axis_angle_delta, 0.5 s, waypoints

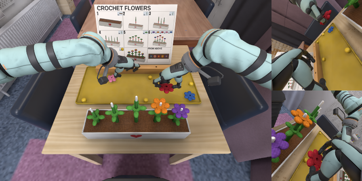R 482 -114 882, 0 -1 -100, 8 100 -1, 24, tips 13 14 90, 13 65 91, 5 37 55. L 564 35 869, 22 3 -98, -39 92 -6, 33, tips 13 -8 92, 13 -71 93, 5 -36 62. Base. Head 0 40. Camera 206 0 1252, 58 0 -81, 0 -100 0

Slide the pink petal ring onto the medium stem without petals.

right position: -6.9 8.1 11.2; rotation: 0.03 0.01 -1.00 20.7; gripper: 0.9; thumb: 0.0 0.3 -0.1; index: 0.0 -0.3 0.0; middle: 0.0 0.0 0.0
left position: 7.4 7.5 -7.3; rotation: 0.13 -0.23 -0.96 28.4; thumb: 0.0 0.0 0.0; index: 0.0 0.0 0.0; middle: 0.0 0.0 0.0
base: 0.0 0.0 0.0
